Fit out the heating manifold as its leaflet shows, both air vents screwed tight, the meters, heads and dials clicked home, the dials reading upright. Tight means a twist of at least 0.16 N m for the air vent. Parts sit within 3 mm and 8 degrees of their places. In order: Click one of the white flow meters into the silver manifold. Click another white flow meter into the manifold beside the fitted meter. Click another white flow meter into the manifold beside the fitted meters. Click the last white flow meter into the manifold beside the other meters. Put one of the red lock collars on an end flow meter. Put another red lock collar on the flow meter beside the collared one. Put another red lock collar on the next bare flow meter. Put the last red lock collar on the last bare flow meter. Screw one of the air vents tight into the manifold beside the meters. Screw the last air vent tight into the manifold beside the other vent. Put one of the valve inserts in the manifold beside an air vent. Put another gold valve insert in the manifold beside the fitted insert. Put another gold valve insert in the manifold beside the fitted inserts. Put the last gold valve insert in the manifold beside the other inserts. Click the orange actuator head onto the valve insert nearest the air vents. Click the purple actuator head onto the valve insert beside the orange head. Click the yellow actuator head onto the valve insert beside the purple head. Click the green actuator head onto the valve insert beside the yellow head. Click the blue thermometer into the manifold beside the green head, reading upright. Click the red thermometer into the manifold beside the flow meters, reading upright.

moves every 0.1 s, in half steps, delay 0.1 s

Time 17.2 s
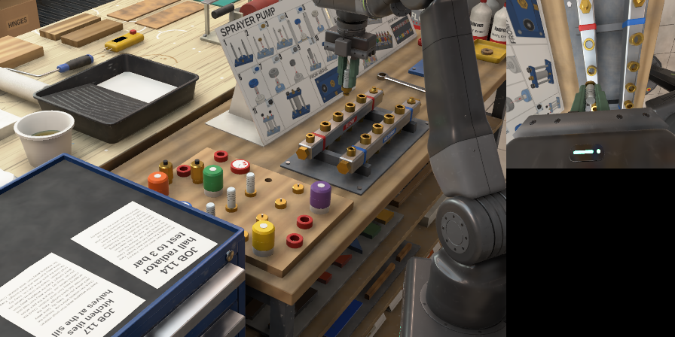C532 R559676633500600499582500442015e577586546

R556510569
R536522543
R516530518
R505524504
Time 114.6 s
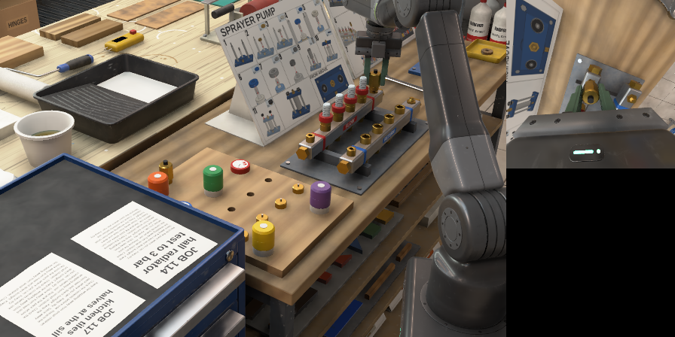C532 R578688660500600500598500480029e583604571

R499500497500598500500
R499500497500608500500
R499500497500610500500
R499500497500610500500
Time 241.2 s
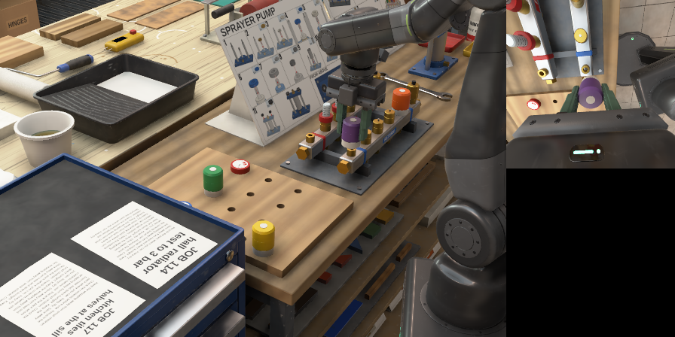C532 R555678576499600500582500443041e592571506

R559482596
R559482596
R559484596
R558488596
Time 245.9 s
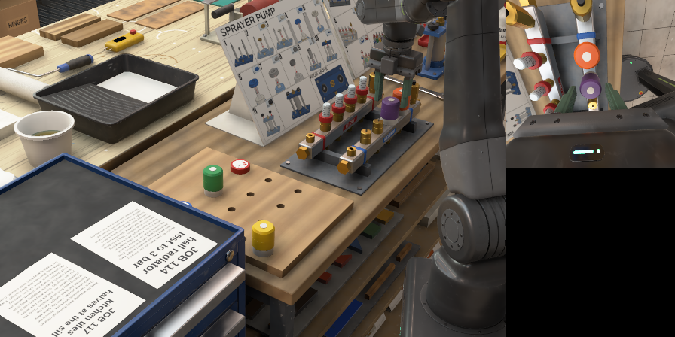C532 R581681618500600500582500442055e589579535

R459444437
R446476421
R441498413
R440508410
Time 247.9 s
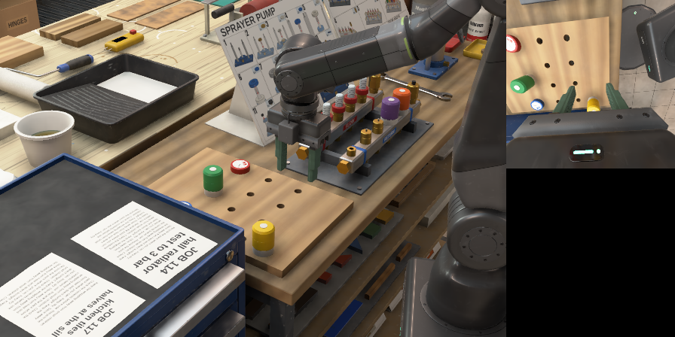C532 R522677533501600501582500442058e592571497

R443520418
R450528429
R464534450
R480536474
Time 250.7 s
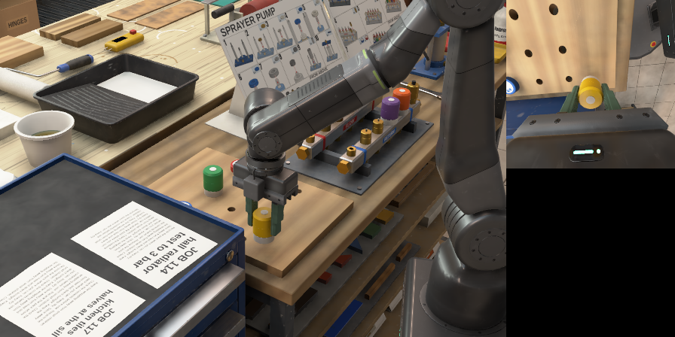C532 R507691512500600500582500442041e575573495

R550454571
R557472587
R560482590
R564488590
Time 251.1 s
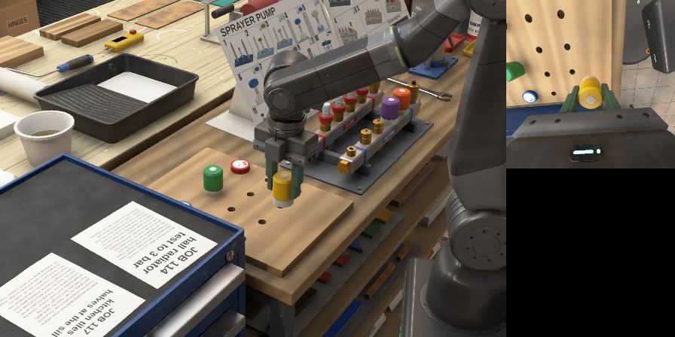C532 R517681527499600499582500442041e588571497

R564488590
R562488591
R562488591
R562488591
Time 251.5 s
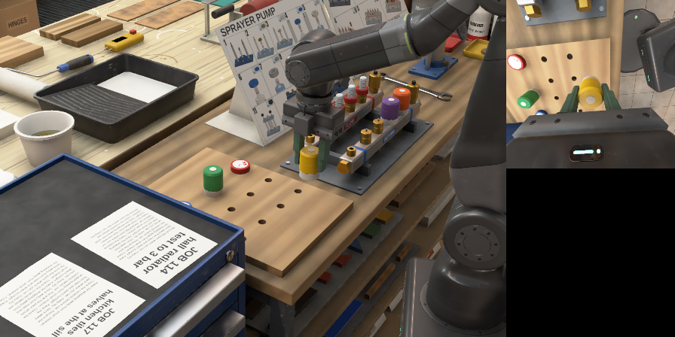C532 R531679546499600499582500442041e593571498

R562486591
R562488591
R562488591
R562488591
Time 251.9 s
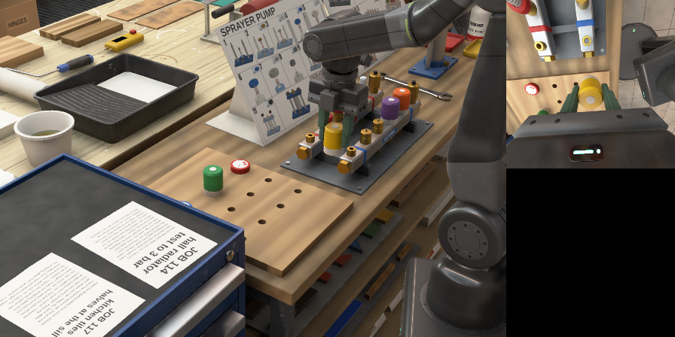C532 R544676565499600499582500442041e593571501

R562488591
R562488591
R562488591
R562490591
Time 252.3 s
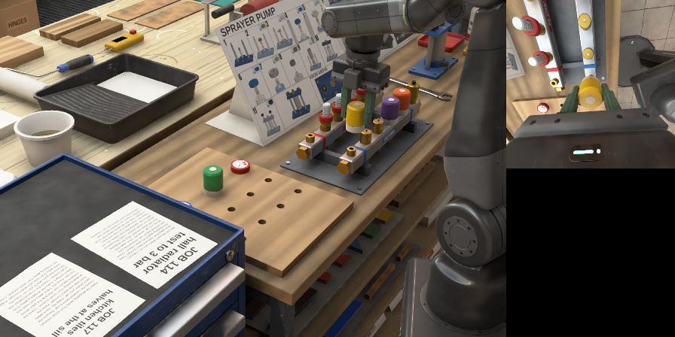C532 R558673584499600499582500442041e591572508

R561492588
R556502580
R546514567
R528526542
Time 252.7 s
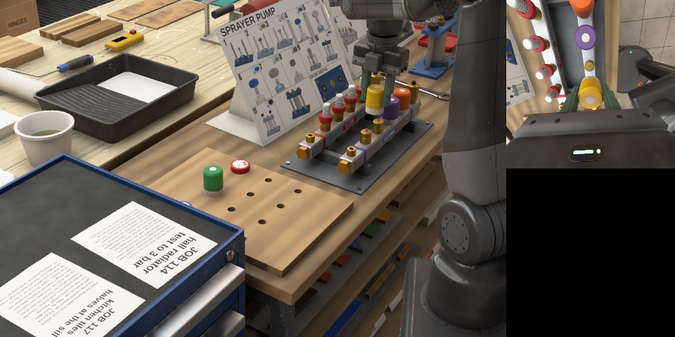C532 R570673602499600499582500442041e589574519

R512530518
R502522501
R501512498
hold
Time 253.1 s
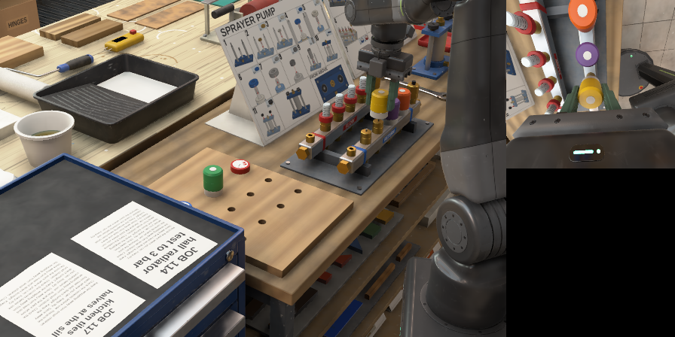C532 R573678606500600500582500442041e588576526

R500502500
hold
hold
R501504498
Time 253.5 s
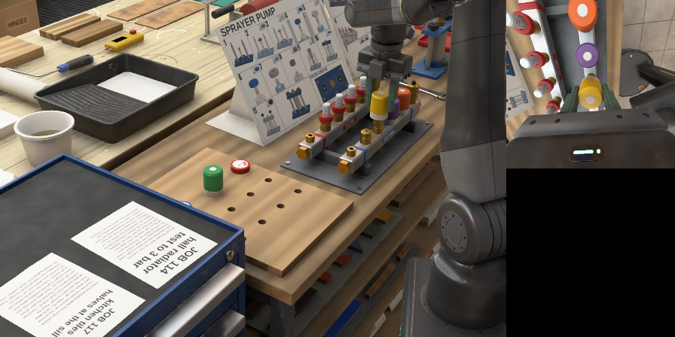C532 R573679606500600500582500442041e588576526

R501512498
R501516498
R501518498
R501526498
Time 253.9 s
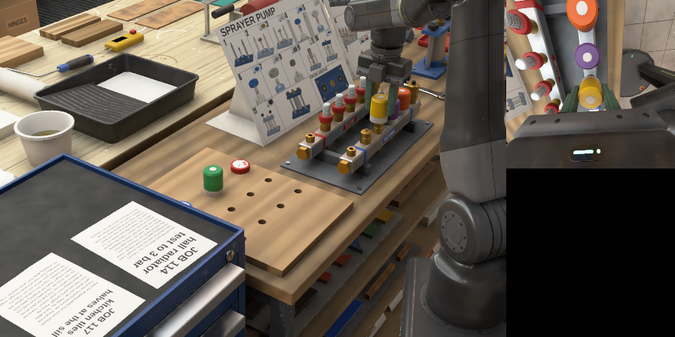C532 R573681606500600500582500442041e587576527

R499532497
R499530497
R498524499
R498522499
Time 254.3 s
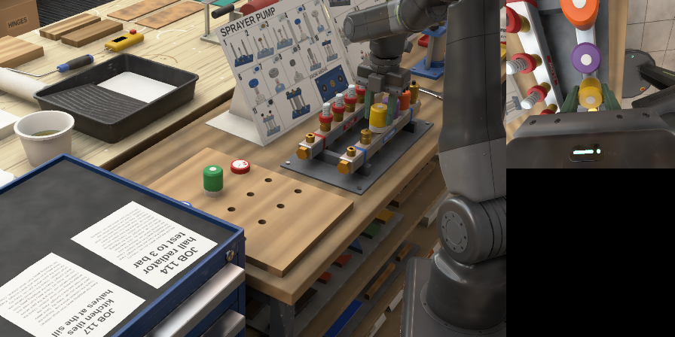C532 R573687606500600500582500442041e586577530

R498524499
R498522499
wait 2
R498506499
R498498499
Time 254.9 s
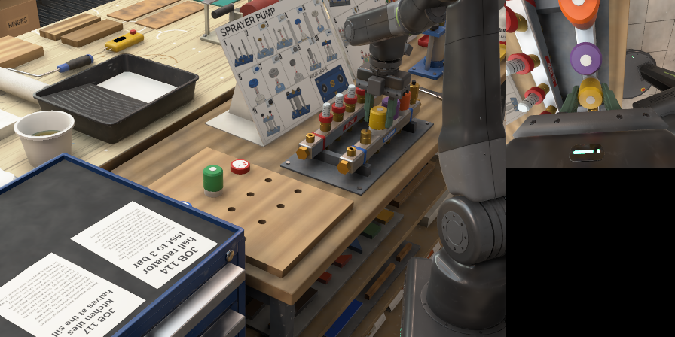C532 R573688606500600500582500442041e586578531

R498496499
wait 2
R498498499500500500514
R498500499
R498502499
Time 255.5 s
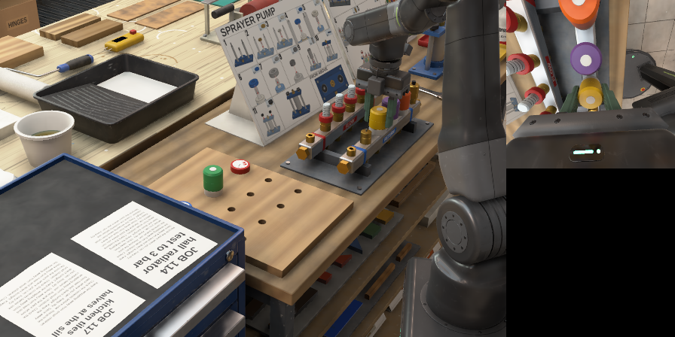C532 R573688606500600500582500442041e586578531

hold
hold
hold
hold
R501498498
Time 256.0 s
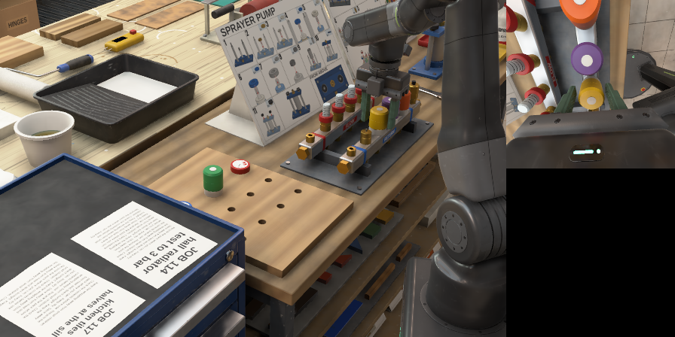C532 R573689606500600500582500442055e586578531

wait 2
R501490498
R501474498
R499448497
R499420497
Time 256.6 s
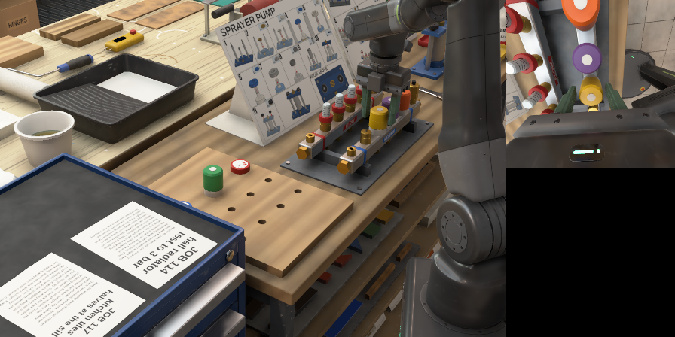C532 R573685607500600500582500442055e586577530

R481414488500500500503
R451430473
R422458459
R406488450
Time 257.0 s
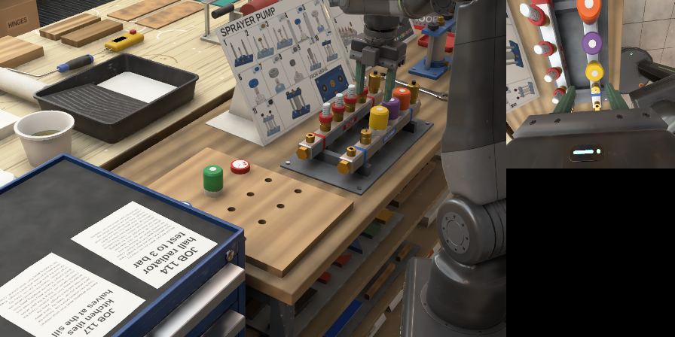C532 R566669603500600500582500442058e588574522

R401508446
R401514446
R401514448
R401516448
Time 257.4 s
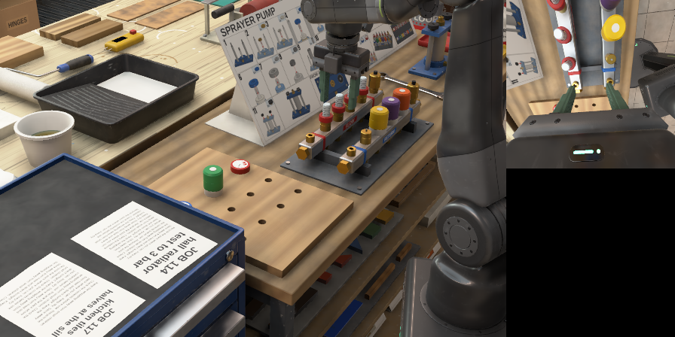C532 R545670592500600500582500442058e584574517

R401516448
R401516446
R401514446
R401514448
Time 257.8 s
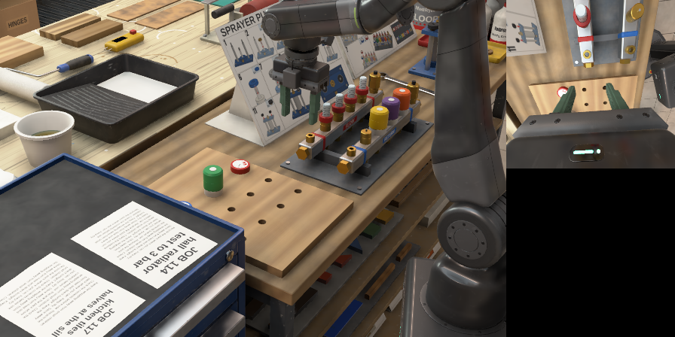C532 R523674581501600500582499442058e576575516

R402516448
R402516448
R402516448
R402516448
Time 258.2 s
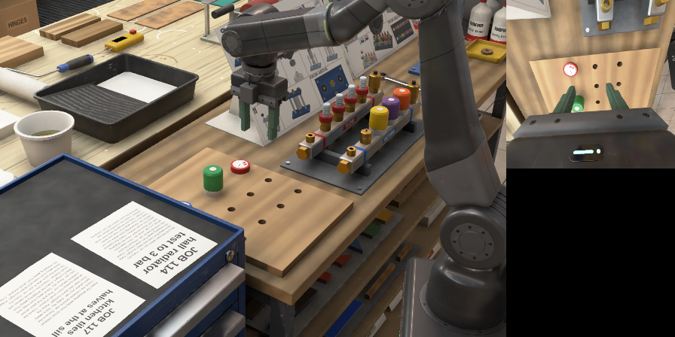C532 R502677570501600500582499442058e566578516

R408522451
R419530455
R441534469
R470536483
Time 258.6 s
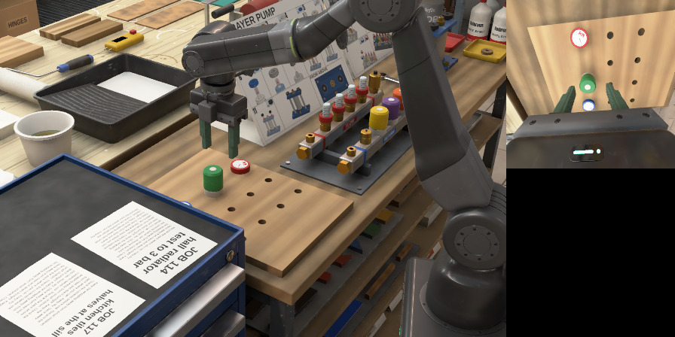C532 R484682562501600500582499442058e553583515

R492530494
R501518498
R503508499
hold
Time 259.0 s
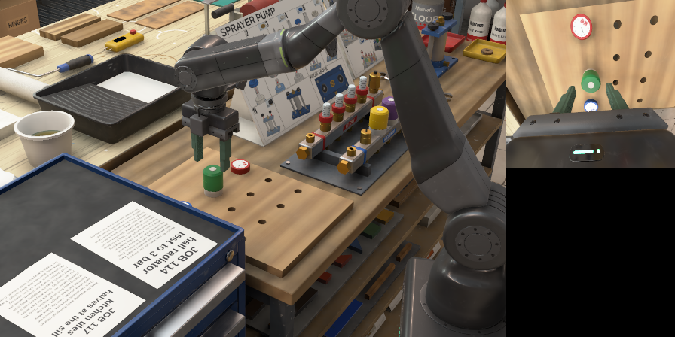C532 R480688559500600500582500442058e549586515

hold
hold
R502506501
R503520499
R503536499
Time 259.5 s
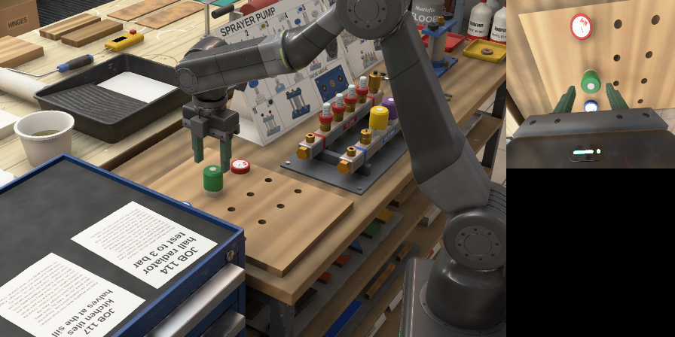C532 R480689560500600500582500442058e548586515

R504548500
R504546500
R503530499
R503514499502498501474
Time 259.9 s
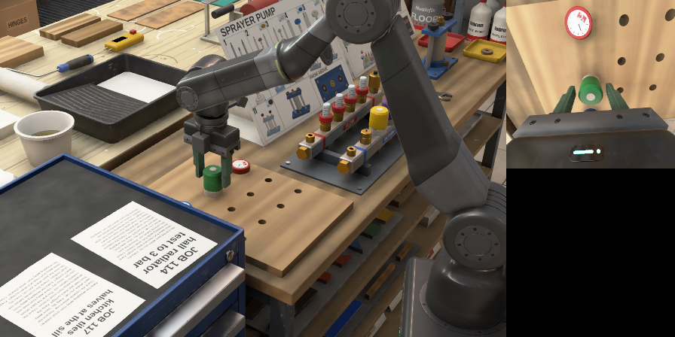C532 R480699560500600500582500442058e545589517

hold
R503498499500500500500
hold
hold
hold
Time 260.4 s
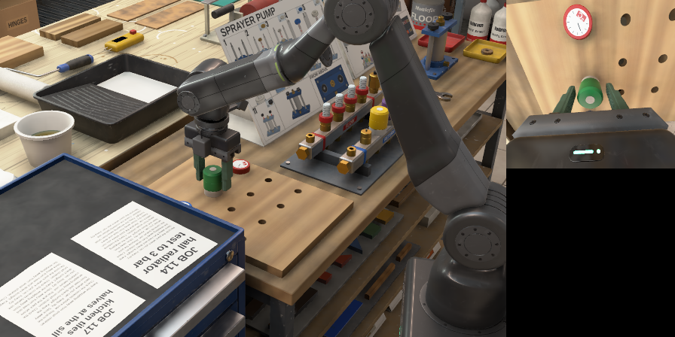C532 R481700560500600500582500443058e544589517

hold
hold
hold
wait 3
R504482500
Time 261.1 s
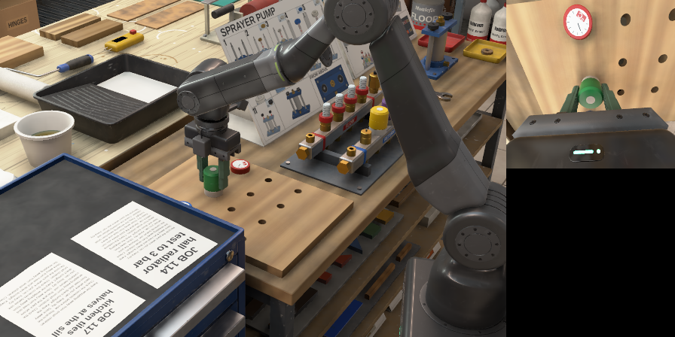C532 R481700560500600500582500443041e544589517

R512466503
R540454514
R567450526
R587454536
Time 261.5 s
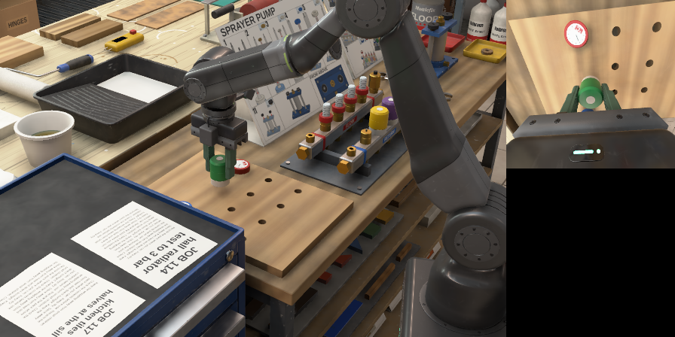C532 R486693562500600500582500443041e549586516

R596464540
R600470540
R600472540
R600472540
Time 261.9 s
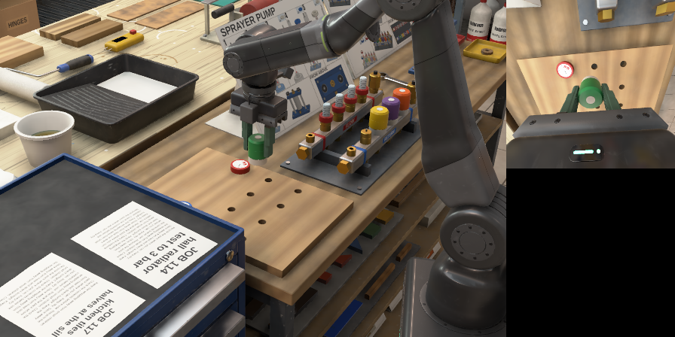C532 R507686570499600500582500443041e563579516

R602472541
R602470541
R600472540
R600472542
